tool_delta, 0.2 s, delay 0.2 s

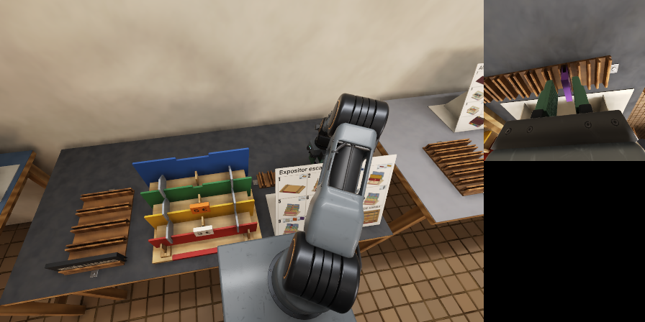R 323 763 560, -1 100 0, 99 1 16, 28. Base. Camera 848, 0 81 58, 100 0 0

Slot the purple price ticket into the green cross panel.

R500501509500500499500 B500500500
